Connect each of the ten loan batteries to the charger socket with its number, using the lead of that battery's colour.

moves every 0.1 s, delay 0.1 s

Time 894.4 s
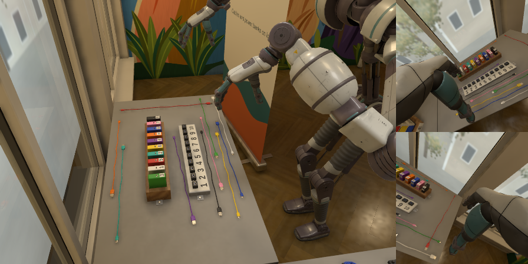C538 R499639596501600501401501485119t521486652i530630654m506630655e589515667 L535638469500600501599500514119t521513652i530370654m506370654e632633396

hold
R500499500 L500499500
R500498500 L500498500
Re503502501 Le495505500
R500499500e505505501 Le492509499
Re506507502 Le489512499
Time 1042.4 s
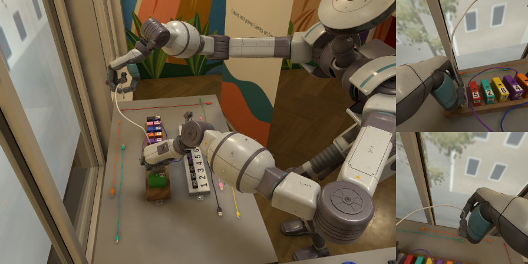C538 R429647495494593463400495501000t523546634i528567637m509556578e523644598 L462692446482592534595506532000t524453633i528433637m509444579e584646359

hold
L500509501
L500511501t505474484i506525481
L500512501
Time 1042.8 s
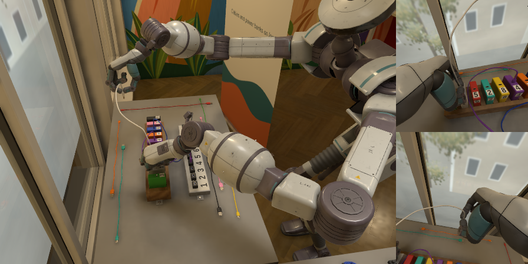C538 R429647495494593463400495501000t523546634i528567637m509556578e523644598 L462692446482592534595506532000t524453633i528433637m509444579e584646359

L500513500
L500514500
hold
hold
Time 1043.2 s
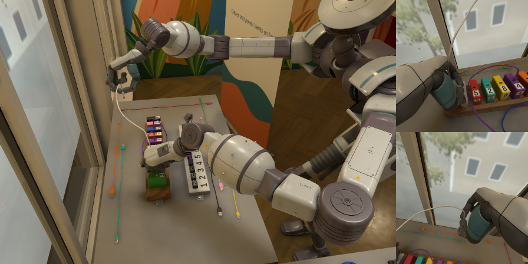C538 R429647495495593463400495501000t523546634i528567637m509556578e523644598 L462695446483592534595506532000t522453633i527433637m509444579e585647359

hold
hold
hold
L500497501
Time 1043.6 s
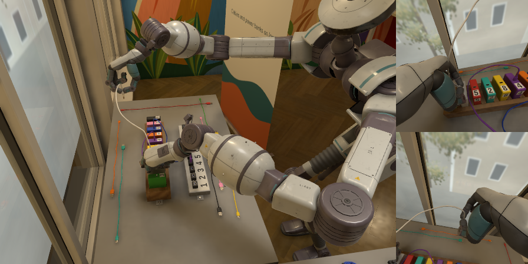C538 R429647495494593463400495501000t523546634i528567637m509556578e523644598 L462695446483592534595506532000t522453633i527433637m509444579e585647359

L500490500
L499482494500501499500
L500478488
L501482485501500499500e506488494
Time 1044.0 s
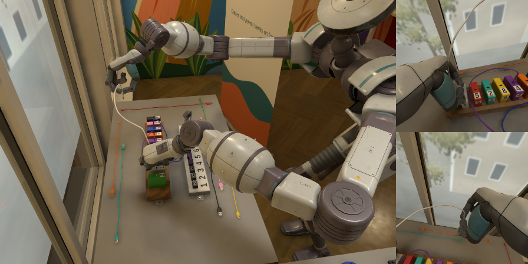C538 R428647495495593463400495501000t523546634i528567637m509556578e523644599 L462689443484593534595505531000t522453633i527433637m509444579e585644358

L501488487
L500493492
hold
hold
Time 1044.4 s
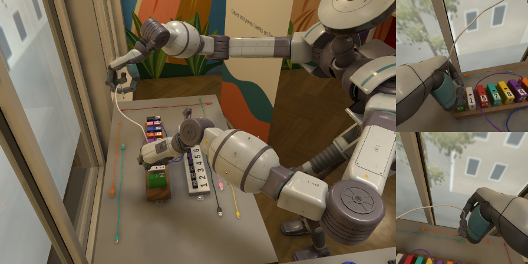C538 R429647495495593463400495501000t523546634i528567637m509556578e523644599 L462685440484592535595504531000t522453633i527433637m509444579e587642357

hold
hold
hold
hold
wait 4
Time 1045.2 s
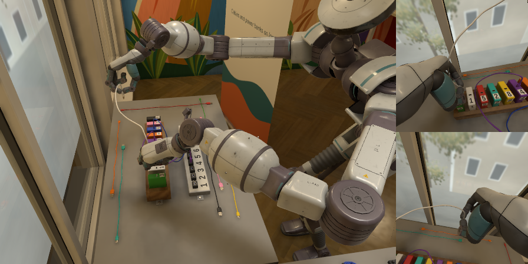C538 R429647495495593463400495501000t523546634i528567637m509556578e523644599 L462685440484592535595504531000t522453633i527433637m509444579e587642357

hold
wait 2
L500500500495500499500
L500499501489500498500
L501499502485500498500
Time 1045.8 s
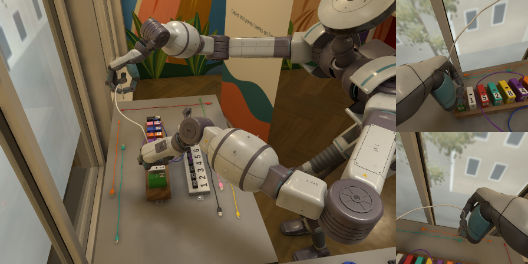C538 R429647495495593463400495501000t523546634i528567637m509556578e523644598 L462685439486595528595505531000t522453633i527433637m509444579e585641358

L501499502482500498500
L501500502481500498500e481487513
L500499502483500498500
L501499501486500498500
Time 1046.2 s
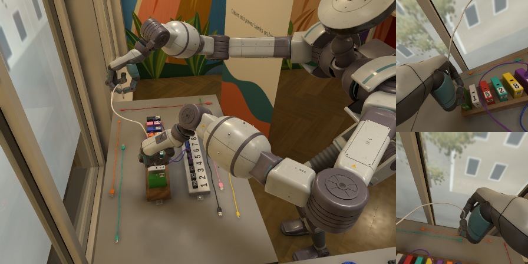C538 R429647495494593463400495501000t523546634i528567637m509556578e523644599 L463685439488599503595510529000t522453633i527433637m509444579e578636363

L501500501489500498500
L500500500493500499500
hold
L500500500
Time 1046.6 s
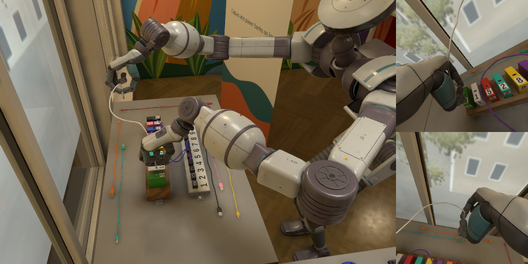C538 R429647495495593463400495501000t523546634i528567637m509556578e523644598 L463685439490599493595512528000t522453633i527433637m509444579e574635365

hold
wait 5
L500502504
L499504510
L498506514
